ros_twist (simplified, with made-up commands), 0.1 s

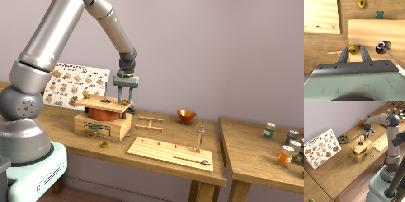R 479 -177 180, 0 0 -100, -9 100 0, 38. Base. Camera -475 -470 499, 94 16 -30, 20 -98 10

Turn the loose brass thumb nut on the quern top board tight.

twist: {linear: {x: 0.004, y: -0.001, z: 0.001}, angular: {x: 0.01, y: -0.03, z: 1.88}}
gripper: {position: 0.038}
cmd_vel: {linear: {x: 0.000, y: 0.000}, angular: {z: 0.00}}
